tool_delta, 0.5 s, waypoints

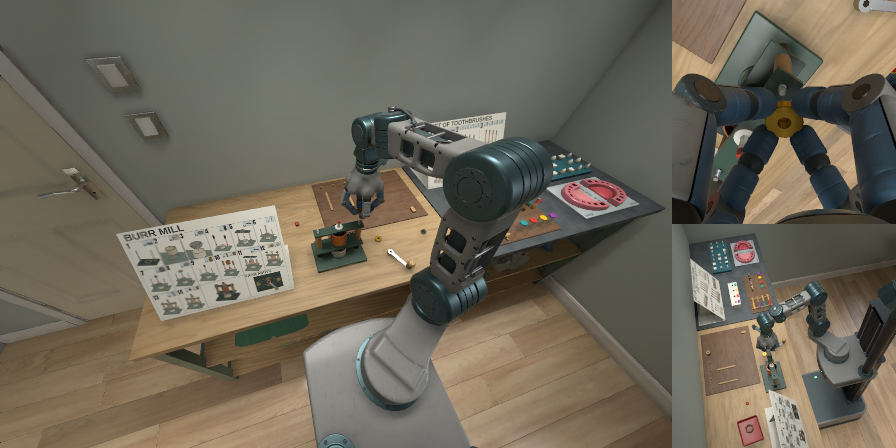R 80 516 493, 0 100 0, 10 0 -99, 22, tips 0 -21 157, 21 0 157, 0 20 157, -20 0 157. Base. Head -15 50. Camera 1561, 0 76 64, 100 0 0

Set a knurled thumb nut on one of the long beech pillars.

R499499530500500487486t500512495i481500491m500483491r518500491 B500500500
